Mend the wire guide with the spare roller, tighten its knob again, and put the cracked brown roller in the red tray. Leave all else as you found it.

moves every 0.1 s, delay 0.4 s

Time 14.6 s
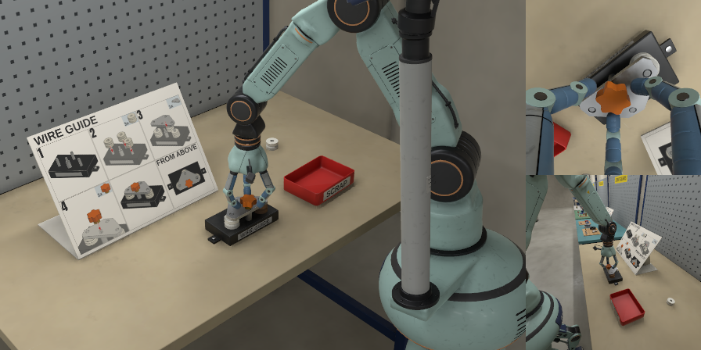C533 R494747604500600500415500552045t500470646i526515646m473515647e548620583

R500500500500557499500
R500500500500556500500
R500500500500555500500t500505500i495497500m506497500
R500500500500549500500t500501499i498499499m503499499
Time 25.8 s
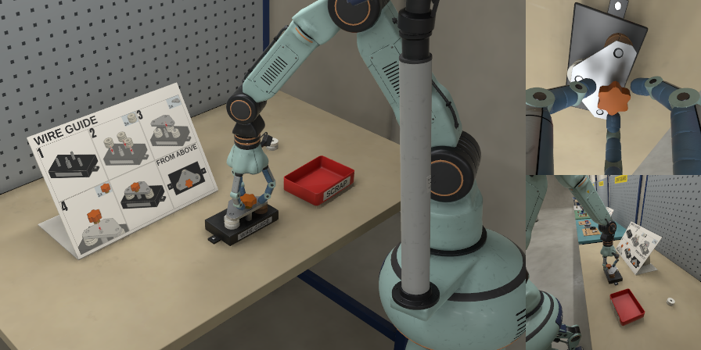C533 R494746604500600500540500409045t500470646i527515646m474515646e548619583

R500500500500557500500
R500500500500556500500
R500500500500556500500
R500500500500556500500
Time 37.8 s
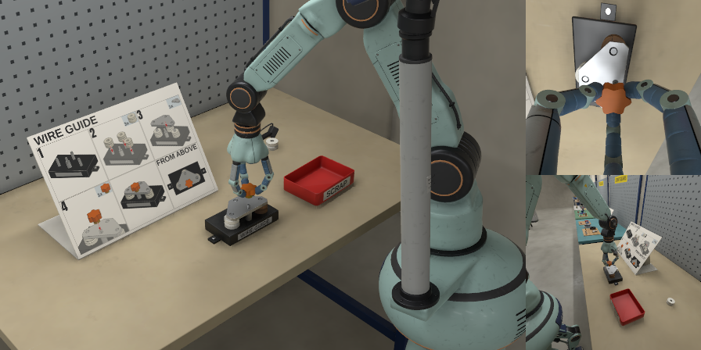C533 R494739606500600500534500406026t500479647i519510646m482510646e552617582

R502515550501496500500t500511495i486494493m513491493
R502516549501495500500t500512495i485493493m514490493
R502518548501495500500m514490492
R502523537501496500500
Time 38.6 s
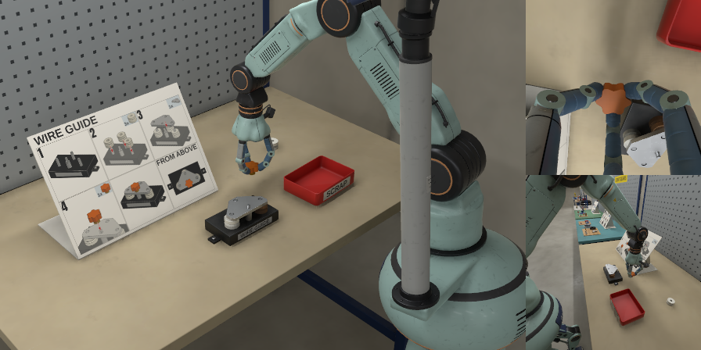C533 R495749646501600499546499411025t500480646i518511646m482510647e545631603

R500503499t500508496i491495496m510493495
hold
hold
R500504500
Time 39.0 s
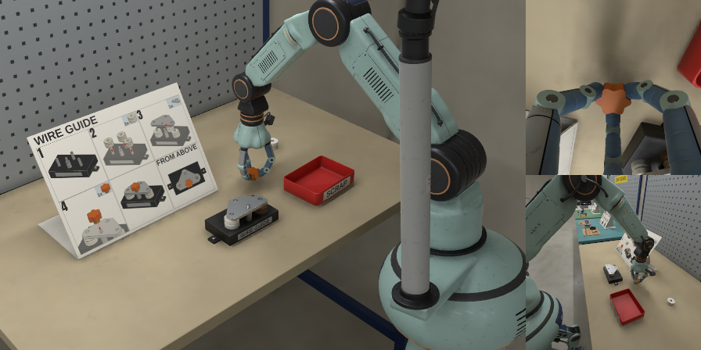C533 R496759653500600499548499412025t500480646i518511646m482510647e542638610

R500509500
R500509500
R500506500t500507498i493496497m508495497
Rt500502499i497499499m503498499
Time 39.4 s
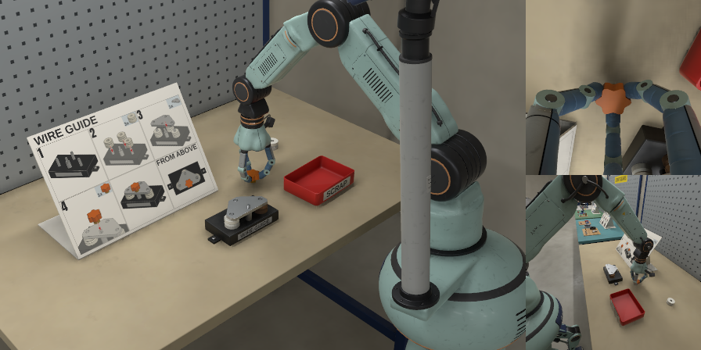C533 R496760653500600500548500412026t500479646i518510646m482510647e542638610

Rt500499500i501501500m499501500
Rt500497500i503502500m497502500
Rt500495500i504503500m496502500
Rt500491500i508504500m492505500
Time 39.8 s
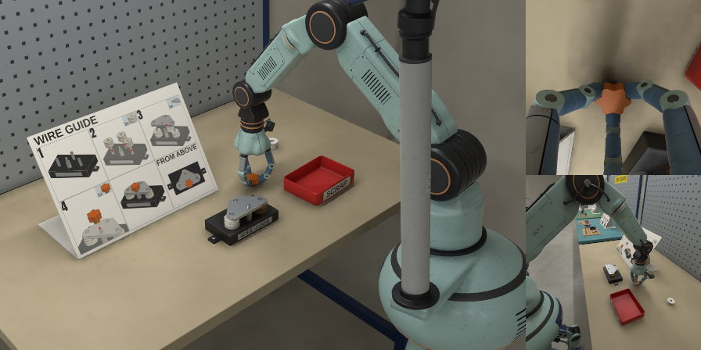C533 R495763653500600500548500412026t500479646i518510646m482510647e541640611

Rt500493500i506503500m494504500
Rt500497500
hold
hold
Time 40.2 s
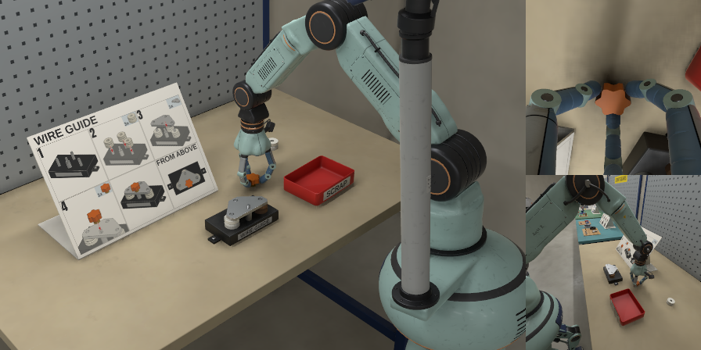C533 R496763653500600500548500412033t500475646i521512646m479512647e540640611

R500492500
R500483499t500494500i505503501m495503500
R499473494501500499500t500485500i513508501m487507500
R498468486501501499500t500486500i512507500m488507500
R496468472500506500500
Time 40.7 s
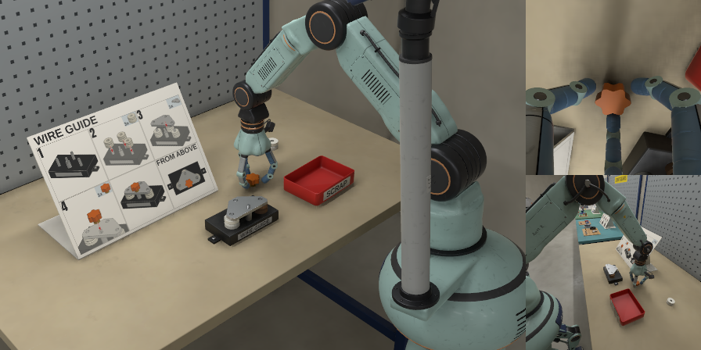C533 R496763653500600500548500412046t500469647i527515646m473516647e540640611

R495474460499512500500
R494480453499519500500
R493484449499524500500
R493488449499525500500
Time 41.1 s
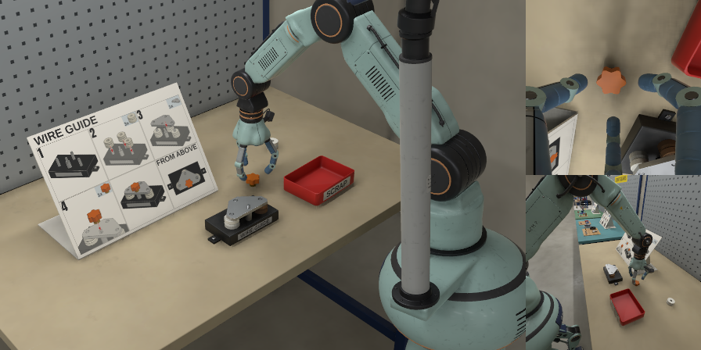C533 R495753650500600501548501412069t500457647i537521647m464521647e544633606

R493491450499525500500
R494496455499526500500
R495502463499525500500
R497508475499521500500
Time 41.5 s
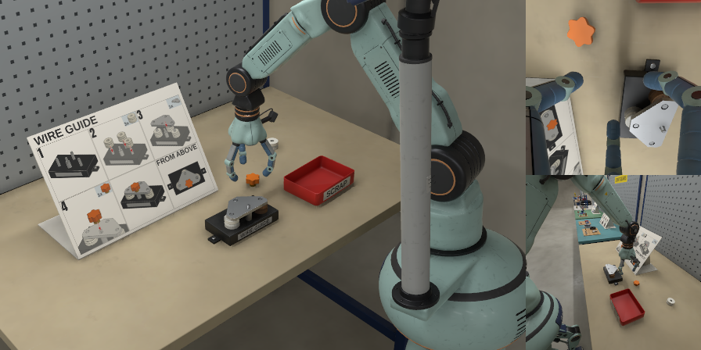C533 R493744633500600501528501404075t500454647i540523646m461523647e547624594

R498511487499516500500
R499508496499509500500
R500503499
hold
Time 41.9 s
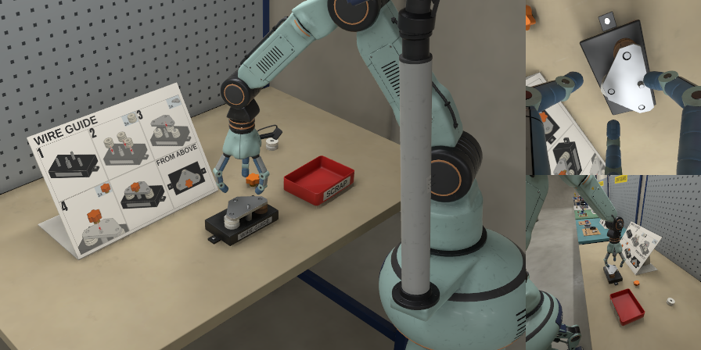C533 R490742611500600501485501401076t500454647i540523646m460523647e548620585

hold
R500505500
R500510500
R500514500
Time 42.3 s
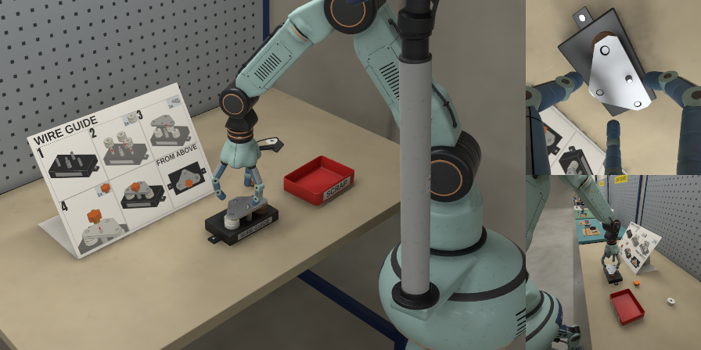C533 R490745608500600500470500404076t500454647i540523646m460523647e546621585

R501515500
R501513500
R500509501
hold
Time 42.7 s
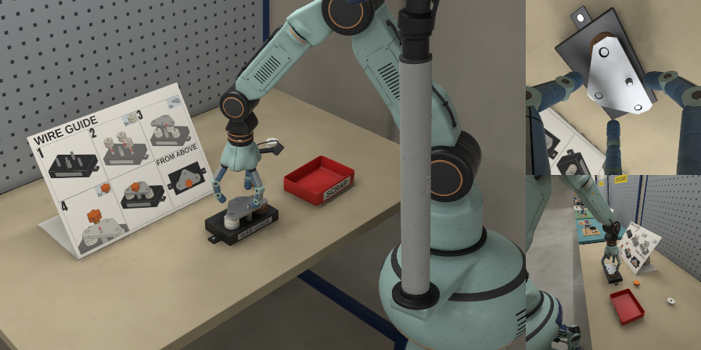C533 R490747608500600500471500404076t500454647i540523646m460523647e545622585

R500501500
Rt500506500i495497500m505497500
Rt500512500i490494500m510494500
Rt500512500i490494500m511494500
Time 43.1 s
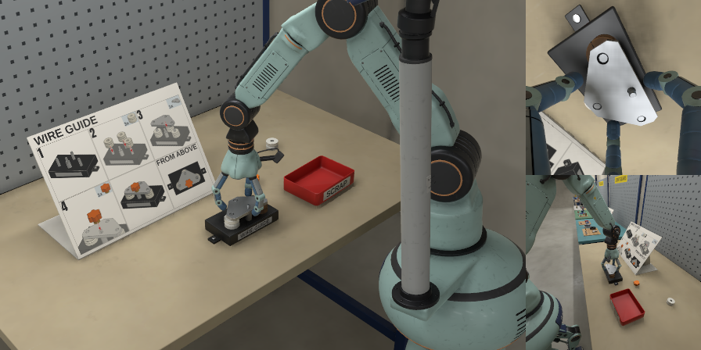C533 R490752608500600500471500404076t500454647i540523646m460523647e542624587

Rt500502499i497498499m504498499
Rt500508497i488493496m513493496
Rt500516495i479488493m521488492
Rt500518495i477487492m523487492
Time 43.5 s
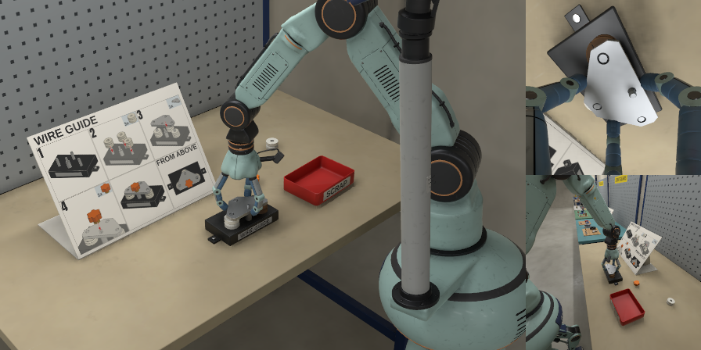C533 R490752608500600500471500404066t500460647i536521647m464521647e542624587

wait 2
R500496500
R500493500m522489492
R500490500
R500489499
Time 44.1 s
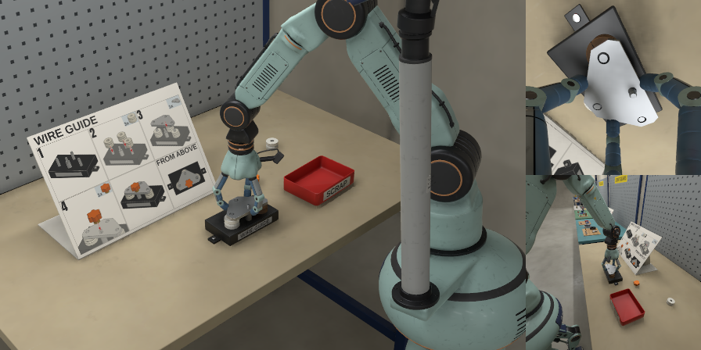C533 R490752608500600500471500404064t500460646i535520646m465519646e542624587

R495485495
R489484490
R479490481
R470498473
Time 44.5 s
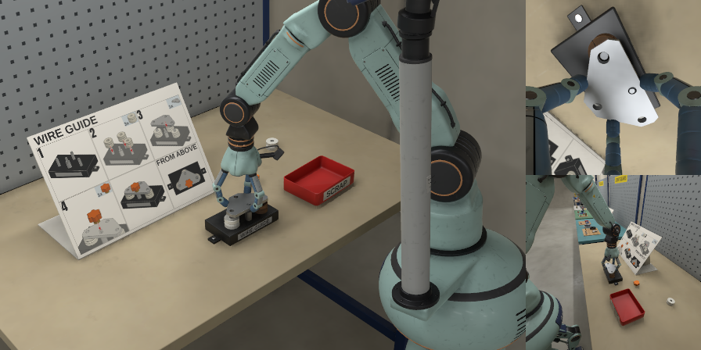C533 R490749608500600500471500404064t500460646i536520646m466519646e544623586

R465506468
R463510467
R464512467
R464514467
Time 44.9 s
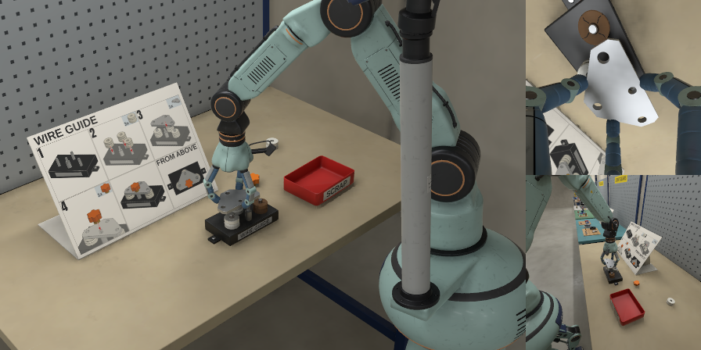C533 R483744602500600500471500404064t500460646i536520646m466519646e544622583

R466517469
R467519470
R473521475
R481522482
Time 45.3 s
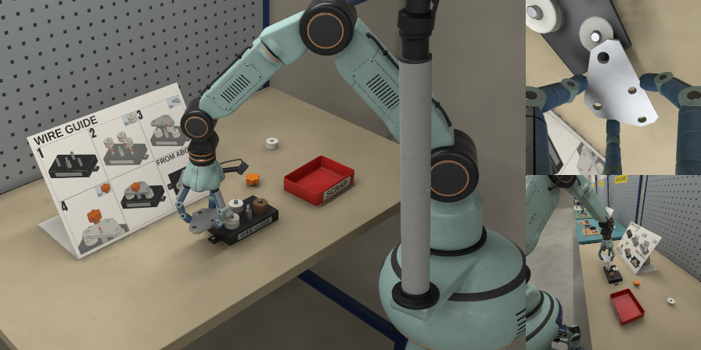C533 R467749588501600501471501404064t500460646i536520646m466519646e533629578

R490519491m522490493
R496515496
R499508499
hold
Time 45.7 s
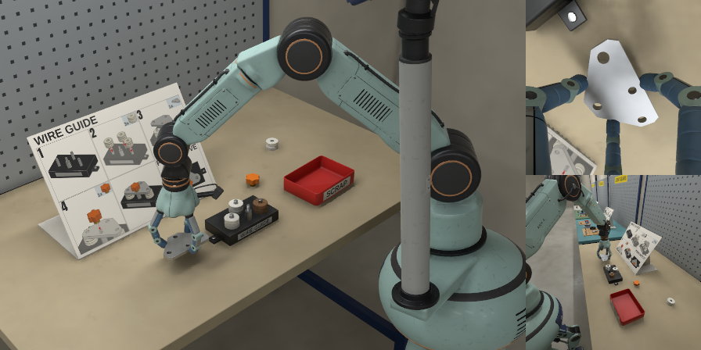C533 R454757576501600500471501404064t500460646i536520646m466519646e522639573

hold
R500503500
R500506500
R500506500
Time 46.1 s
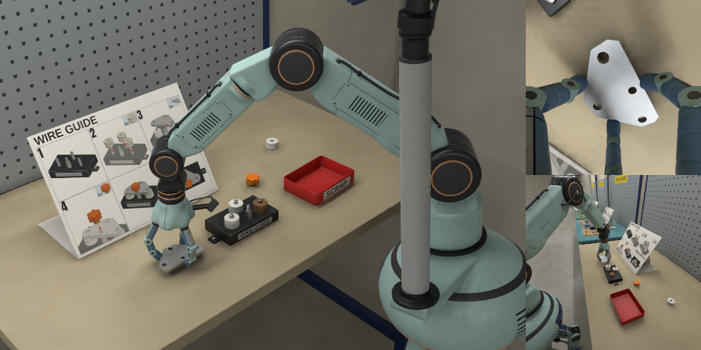C533 R452763575500600500471500404064t500460646i536520646m466520646e518644572

R500505500t500513497i482490495m517492496
Rt500504499i494497499m506497499
Rt500499500i501501500m499500500
Rt500497500i503502500m498501500
R501501500t500496500i504502500m496502500
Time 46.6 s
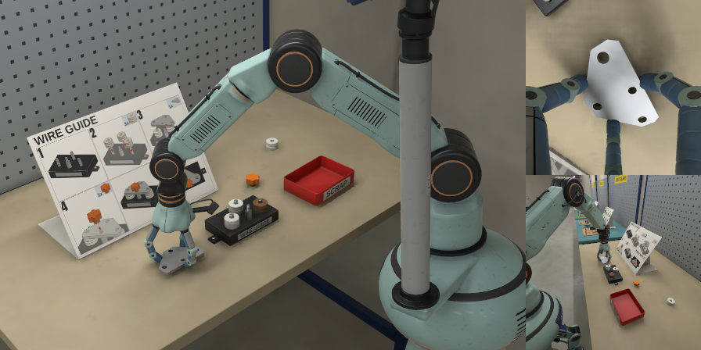C533 R452764575500600500471500404064t500460646i536520646m466520646e518645572

Rm497502500
hold
Ri503501500m498502500
hold
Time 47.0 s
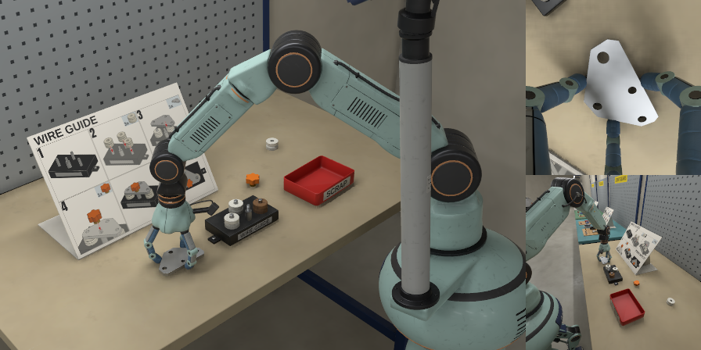C533 R452765575500600500471500404067t500459646i537520646m464520646e517646572

Ri503501501
Ri502501501
Rm499501500
Ri502502501m500499500
R500500500t500506500i495499500m505497500
R500493500t500512500i489495500m510494500
R501484501t500512500m510494500
R508475507500504500500t500500501m506497500
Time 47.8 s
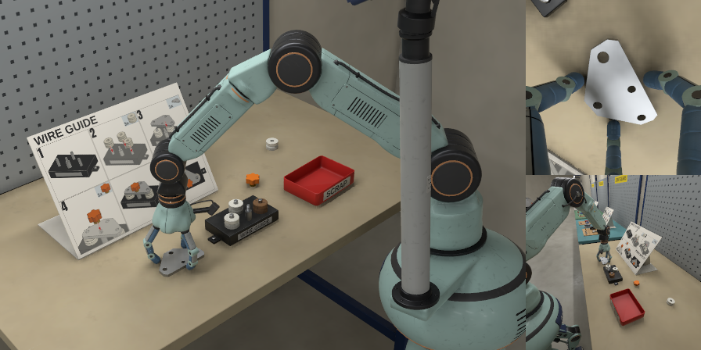C533 R453765575500600500471500404075t500455646i540522646m461523646e517645572

R517471514500508500500t500506499i491495498m509495498
R528472523500512500500t500503500i496498500m503498500
R536476530500516500500t500507498i494496498m506496498
R540481533500518499500t500499500i501500501m499500501
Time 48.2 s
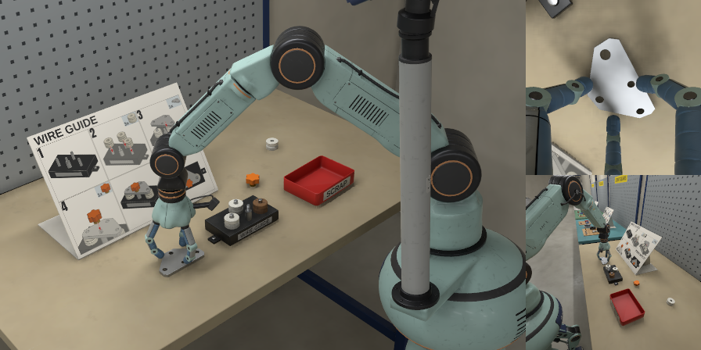C533 R453761575500600500470500405054t500467646i531518647m469518646e519643572

R541485533500517499500t500499501
R540488533500517499500
R541490534500517499500
R542492535500517499500
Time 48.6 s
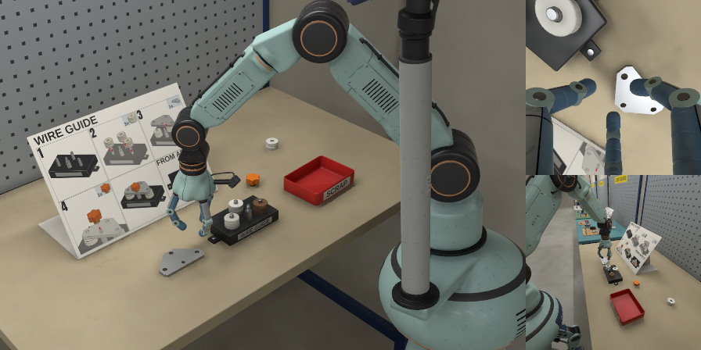C533 R466749586499600500452500413042t500471646i525514645m475514645e530632576

R541494533500517499500
R537498530500517499500
R531503525501517499500
R520508517501514499500
